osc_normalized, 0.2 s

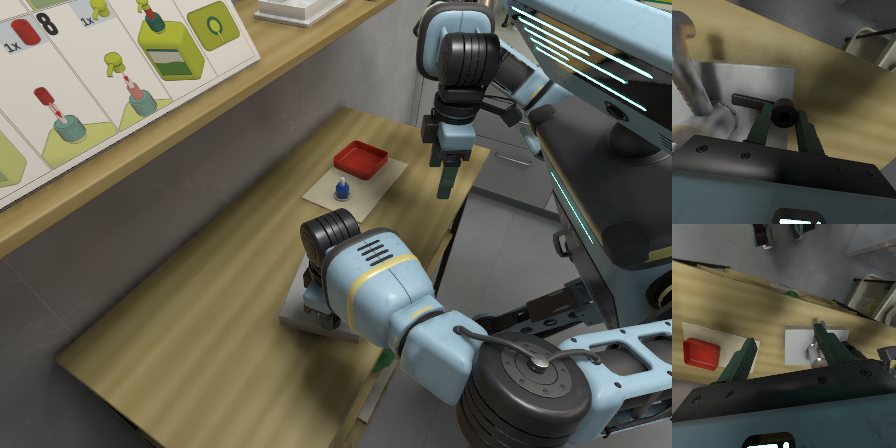R 382 -67 253, 0 0 -100, 1 100 0, 80. L 572 103 64, 0 0 -100, 40 92 0, 33. Base. Camera 559 495 698, 1 -70 -71, -100 -2 0

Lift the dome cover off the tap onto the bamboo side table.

[0.062, 0.022, -0.026, 0.000, 0.000, 0.000, -0.45, 0.027, 0.046, 0.162, 0.000, 0.004, 0.071, 1.00, 0.000, 0.000, 0.000]
